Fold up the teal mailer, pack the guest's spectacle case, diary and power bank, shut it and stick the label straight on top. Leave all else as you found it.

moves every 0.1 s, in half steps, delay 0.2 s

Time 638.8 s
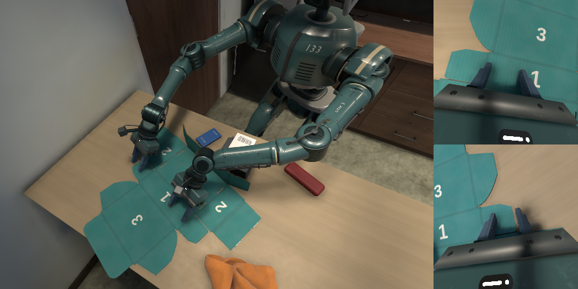C554 R420681352461581457433506574040e471628444 L462683308456579458431500573060e559624335

R517480480
R523468475
R528466469
R536468462496496496500
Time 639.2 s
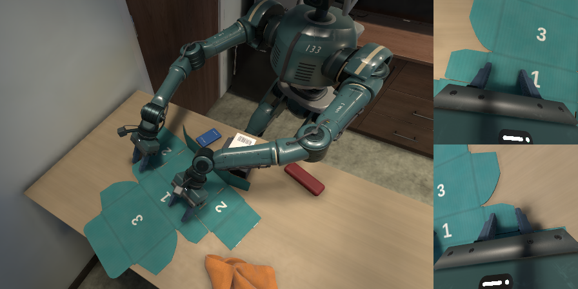C554 R421678351462582457433507574041e471626443 L462683308456580458431500573060e559624335

R543474452494496494500
R551484444492496491500
R561502437489494486500
R564524434486494480500
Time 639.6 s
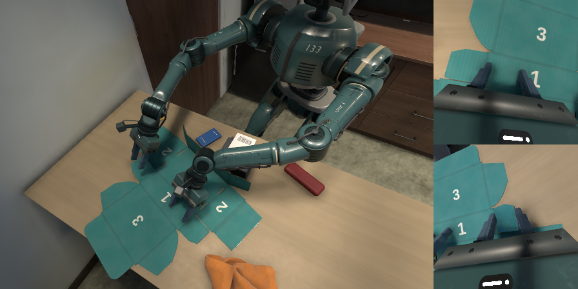C554 R425669347460581457433506574042e472621440 L463683308457580458431500572060e559624335

R561550437482494476500
R543564446482496476510
R528534463480500480500
R524542473482500482496 L506530503506502494479
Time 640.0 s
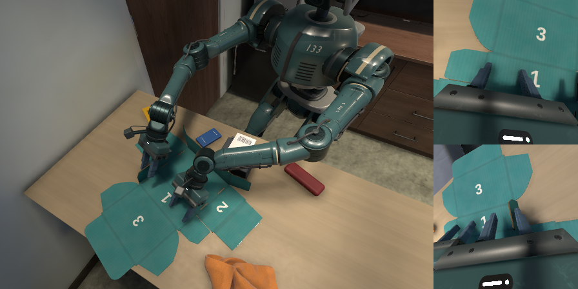C554 R437671335471580447433522571038e476625435 L463683308457580458431500572060e559624335

R513554482483500483500 L518508490507502496500e520490483
R507552490486500486500 L535484470508502500500
R506544497 L553474445508500503500
L560482429508500506500
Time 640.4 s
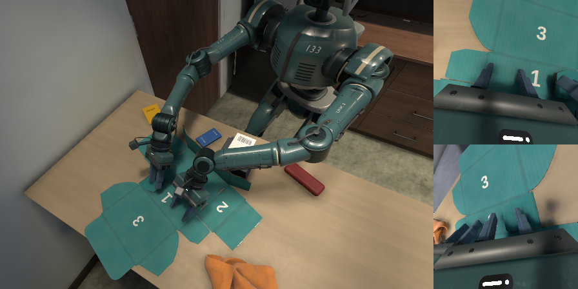C554 R440678330480574436437540566037e477632436 L465682306457581460431500573041e563622331

L558502428508500506500
R506544500503498494500 L551512435507500504500
L528512461
L507508484503500500500
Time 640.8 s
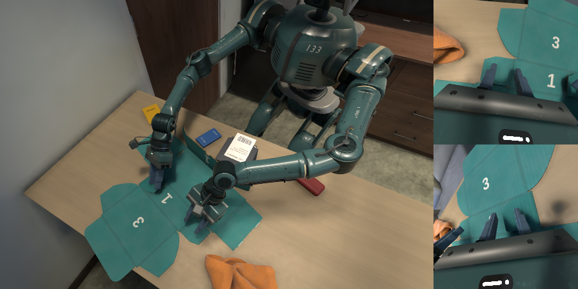C554 R440678330480573434437542566036e476632437 L478679292454581464431493572039e577621322

hold
hold
hold
hold
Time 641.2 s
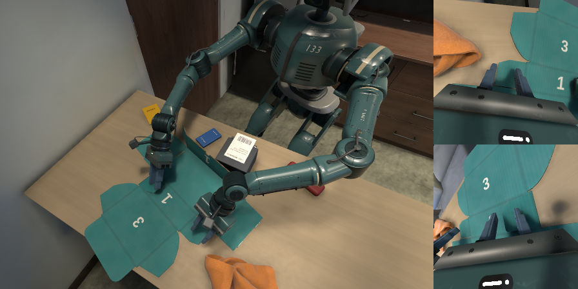C554 R440678330480572434437542565036e476632437 L481679289453581465431491572039e579622321

L496508496
L494512494
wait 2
R506546497 L497510497
R506552497 L503524494501498499500
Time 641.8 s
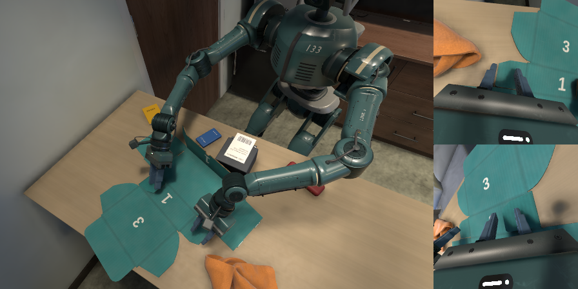C554 R440678330480572434437542565036e476632437 L481680289453581465431491572039e578622322

R506556497 L506538494501496499500
R506558497 L493530504
L479516515
L477516517
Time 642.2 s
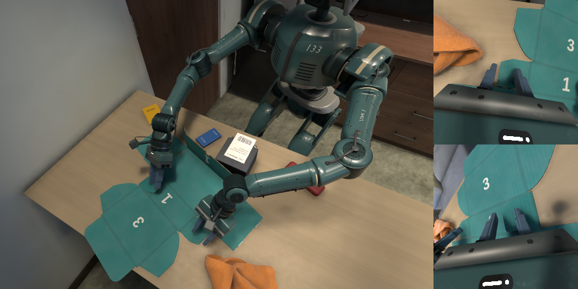C554 R440678330480572434437542565036e477632436 L482683289454581465430491571039e578624322

hold
L487510504
L489506506
L487496507
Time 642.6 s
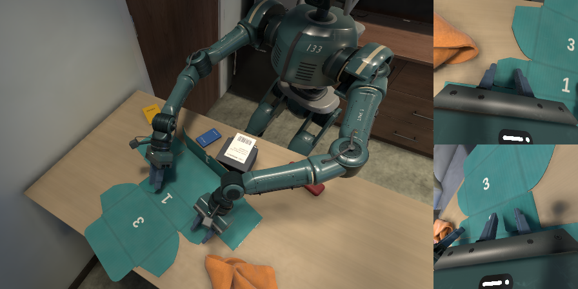C554 R440678330480572434437542565036e477632436 L480683290455581463429493570040e576623323

L484486510
L480476514
L476472518
L470470524
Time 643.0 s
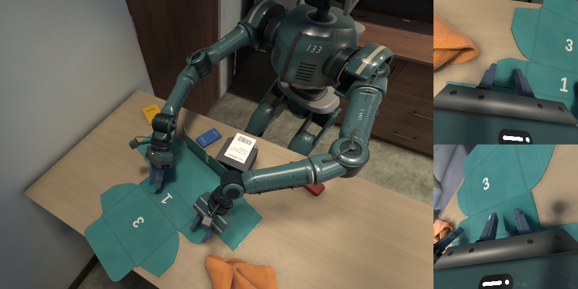C554 R440678330480572434437542565036e476632436 L480680291455582463429493570041e576622322

L465472530
L457480539506504503506
L449490548508504506500
L442506555513504510500
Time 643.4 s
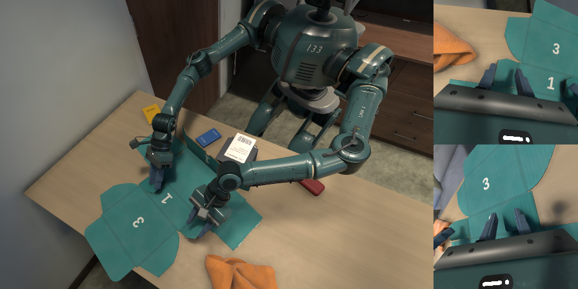C554 R440678330480572434437542565036e477632436 L477671293456581462429493570042e574618324

L439526558518504513500
L442548552523504514500
R507550499507500493500 L452528534520500517500
R513510507509508492500 L463536528520500517500
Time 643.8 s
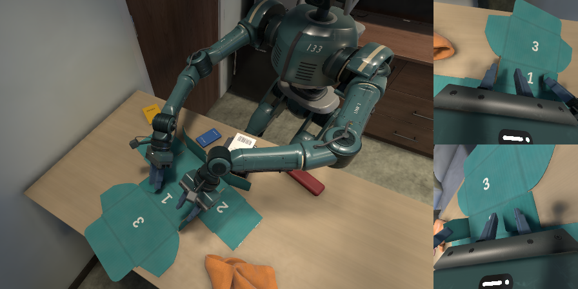C554 R440678331480572434437542565035e476632437 L467670305449580469431483570038e568620327

R520464517510518490497 L473546521518502518500
R527420535513534490496 L486548514517502517500
R534402554516548490500 L494536508514498514496
R534436585517566480500 L506486511510490504500e509488492
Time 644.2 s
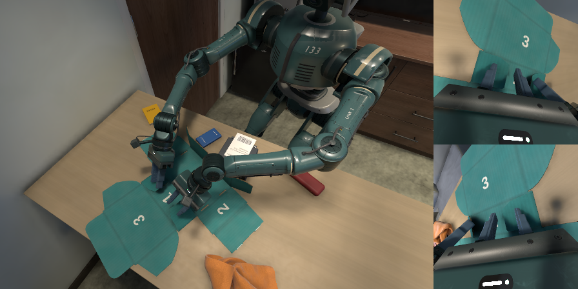C554 R443673333477577440446540573033e473626439 L460679310439577481434464567038e568627329

R528474610517582469500 L520440520507480493500
R525490625516588468500 L538404527506464486500
R531492627516586468500 L561408533507450482500
R531498627516586468500 L589442530518432482500
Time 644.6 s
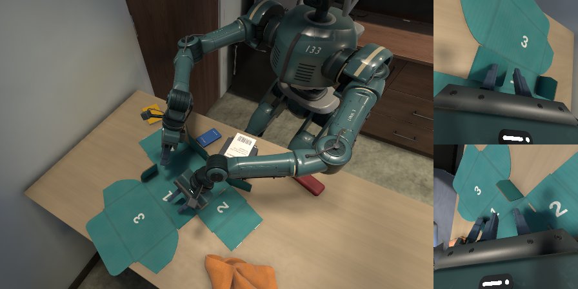C554 R450661353466588466497535594033e468619447 L462671313440577479428459556034e570620326

R532504626516584468500 L614476524528418483500
R535520612514572472500 L627496523531412483500
R532532592511556477500 L630504526533412485500
R520526554507532487500 L630506529533414485500
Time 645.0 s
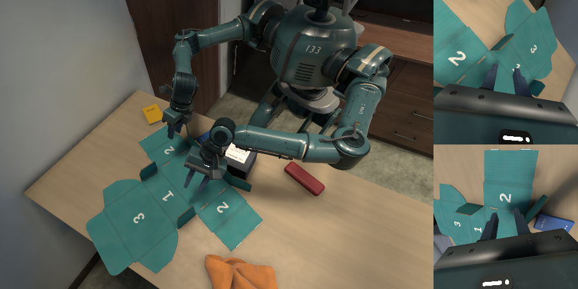C554 R458661379476597494560520578033e464621458 L483660320466588467406465505034e576613322

R506510520 L627510529531416483500e547502479
R501502504 L614524530527428487500
L595536530521444490500
L555528519513468493500
